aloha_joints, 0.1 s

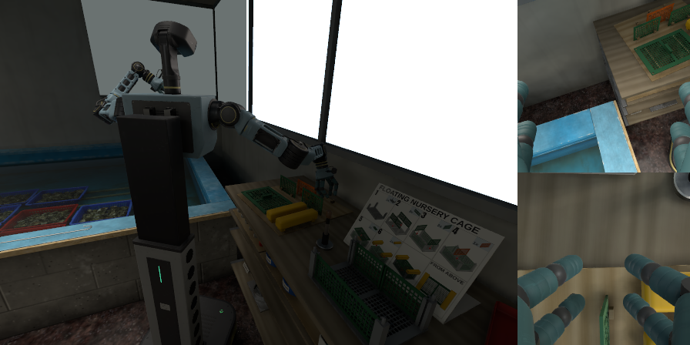R joints -9 60 9 78 -140 93 37, 306 -647 152, -26 -31 -91, -64 76 -8, 32, tips 18 -24 131, 19 24 131, -19 24 131, -19 -24 131. L joints 65 64 -21 95 -67 91 -131, 493 274 589, 37 -71 -60, -93 -33 -17, 112, tips 19 66 131, 19 -66 131, -19 -66 131, -19 66 131. Torso joints 890. Base. Camera -798 -545 641, 92 21 -34, 23 -97 2
[1.131, 1.124, -0.374, 1.661, -1.173, 1.590, -2.282, 1.00, 0.019, 0.066, 0.131, 0.019, -0.066, 0.131, -0.019, -0.066, 0.131, -0.019, 0.066, 0.131, -0.156, 1.050, 0.160, 1.365, -2.451, 1.629, 0.638, 0.28, 0.018, -0.024, 0.131, 0.019, 0.024, 0.131, -0.019, 0.024, 0.131, -0.019, -0.024, 0.131, 0.890, 0.000, 0.000, 0.000]

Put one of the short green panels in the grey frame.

[1.129, 1.125, -0.373, 1.662, -1.171, 1.590, -2.283, 1.00, 0.019, 0.066, 0.131, 0.019, -0.066, 0.131, -0.019, -0.066, 0.131, -0.019, 0.066, 0.131, 0.145, 1.001, -0.138, 1.298, -2.506, 1.664, 0.707, 0.28, 0.018, -0.024, 0.131, 0.019, 0.024, 0.131, -0.019, 0.025, 0.131, -0.019, -0.024, 0.131, 0.891, 0.000, 0.000, 0.000]
